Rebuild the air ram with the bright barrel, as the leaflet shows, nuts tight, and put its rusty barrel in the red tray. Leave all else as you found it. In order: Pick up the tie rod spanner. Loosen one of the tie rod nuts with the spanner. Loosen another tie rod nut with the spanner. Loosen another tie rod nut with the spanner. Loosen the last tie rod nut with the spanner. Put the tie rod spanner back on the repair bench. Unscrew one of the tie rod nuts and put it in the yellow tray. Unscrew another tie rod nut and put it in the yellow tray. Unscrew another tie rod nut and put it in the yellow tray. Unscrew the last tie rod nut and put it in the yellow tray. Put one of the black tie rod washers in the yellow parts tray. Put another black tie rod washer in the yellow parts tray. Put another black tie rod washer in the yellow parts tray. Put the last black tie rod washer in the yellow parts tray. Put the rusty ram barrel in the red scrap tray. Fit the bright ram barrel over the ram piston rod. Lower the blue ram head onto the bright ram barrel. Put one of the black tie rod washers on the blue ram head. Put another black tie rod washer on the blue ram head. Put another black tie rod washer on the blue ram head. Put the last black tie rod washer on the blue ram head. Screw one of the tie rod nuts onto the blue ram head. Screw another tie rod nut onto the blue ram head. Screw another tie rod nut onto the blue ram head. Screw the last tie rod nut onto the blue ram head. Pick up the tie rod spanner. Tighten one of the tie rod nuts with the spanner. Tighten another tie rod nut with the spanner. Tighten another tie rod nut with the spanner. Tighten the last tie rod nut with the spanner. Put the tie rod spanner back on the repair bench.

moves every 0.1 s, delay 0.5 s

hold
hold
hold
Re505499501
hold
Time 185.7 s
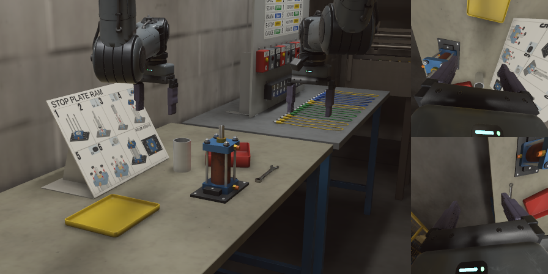C515 R572579606500600500410500544094e571516516 L467580611500600500410500544094e459532521

Re506498503
hold
Re506497504
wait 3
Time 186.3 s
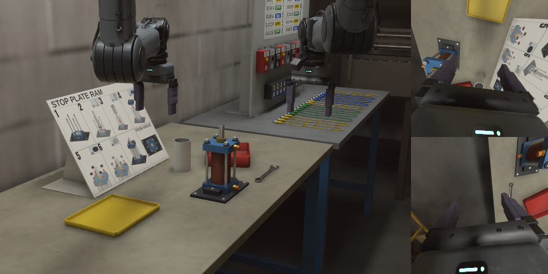C515 R572579606500600500410500544094e572516516 L467580611500600500410500544094e459532521

hold
B501499503
B503496509
B506492516
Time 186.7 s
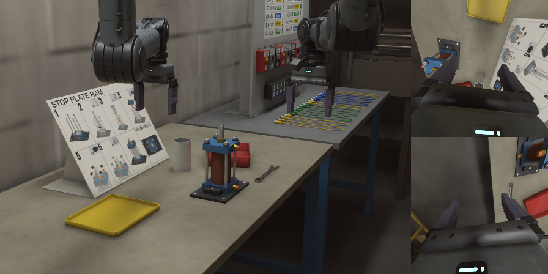C515 R572579606500600500410500544094e574515517 L467580611500600500410500544094e459532521

B508489522
B511486528
B513483535
B515480541
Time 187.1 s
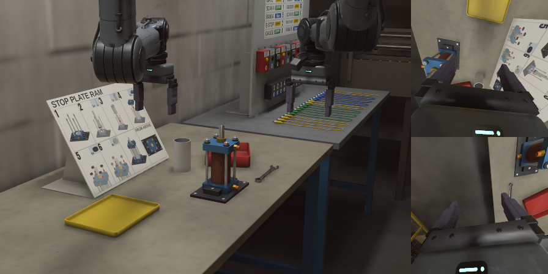C515 R571579607500600500410500543094e574515518 L467580611500600500410500543094e459532521

B517478547
B520476552
B522473558
B524471562
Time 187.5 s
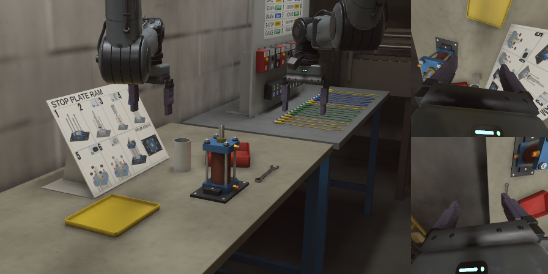C515 R568579612500600500407500536094e578515523 L464580609500600500407500536094e462532519

B525469566
B527467570
B528466574
B529465576
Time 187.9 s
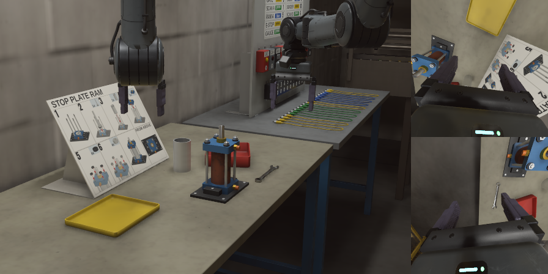C515 R561579623500600500402500522094e583515535 L458580603500600500402500522094e470532514

B530464579
B532462581
B532462582
B532462582
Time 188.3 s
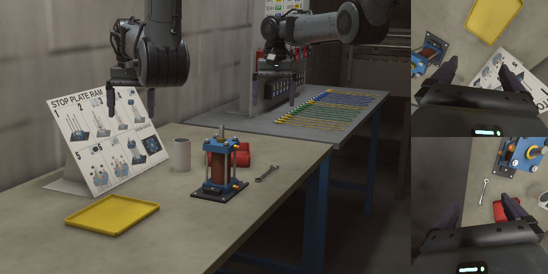C515 R548579635500600500400500501094e588515554 L452580595500600500400500501094e482532510

B532462582
B532462582
B532463582
B531463580
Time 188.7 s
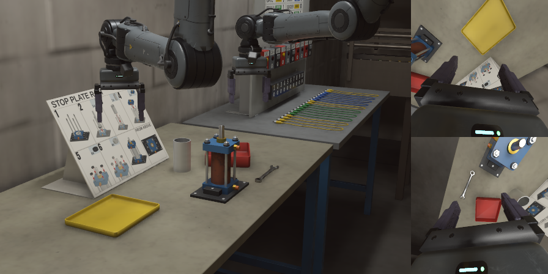C515 R531579646500600500403500476094e589515576 L447580583500600500403500476094e496532509

B530464578
B529465575
B528467572
B526468569
